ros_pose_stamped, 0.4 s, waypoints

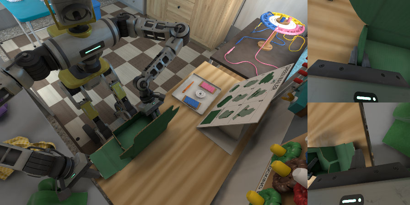R 468 -293 34, 40 39 -83, -2 -90 -43, 0. L 473 58 21, 62 -2 -79, -3 -100 0, 9. Base. Camera 676 -243 687, -36 44 -82, 72 69 6
right_pose: {position: {x: 0.4675, y: -0.2927, z: 0.0335}, orientation: {x: -0.955, y: 0.054, z: -0.195, w: 0.215}}
right_gripper: {position: 0.0000}
left_pose: {position: {x: 0.4732, y: 0.0584, z: 0.0211}, orientation: {x: 0.945, y: -0.012, z: 0.328, w: 0.004}}
left_gripper: {position: 0.0094}
base: {forward: 0.0000, left: 0.0000, turn_left: 0.000}

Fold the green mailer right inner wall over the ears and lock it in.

right_pose: {position: {x: 0.4669, y: -0.2599, z: 0.0372}, orientation: {x: -0.918, y: 0.091, z: -0.194, w: 0.334}}
left_pose: {position: {x: 0.4755, y: 0.0577, z: 0.0106}, orientation: {x: 0.940, y: -0.010, z: 0.342, w: 0.006}}
left_gripper: {position: 0.0072}
